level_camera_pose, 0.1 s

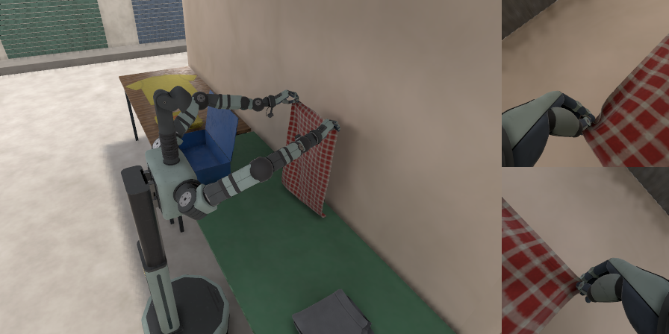R 388 723 1280, 75 43 51, 35 -90 25, 0, tips 17 45 101, 19 50 107, 4 42 104, -10 39 102. L 249 726 1556, 89 44 15, -43 90 -7, 0, tips 10 -44 101, 17 -45 105, 2 -48 105, -11 -41 102. Base. Camera 1330, 1 59 80, 100 -2 0
R597681570575543551535410525000t500500500i500500500m500500500r500500500 L562681639589544515457590493000t500500500i500500500m500500500r500500500 B500500500

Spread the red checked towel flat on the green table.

R594684568573546550538411527000t500518489i498479491m500495497 L559685638588546514454589494000t506482490i500516492m502508496
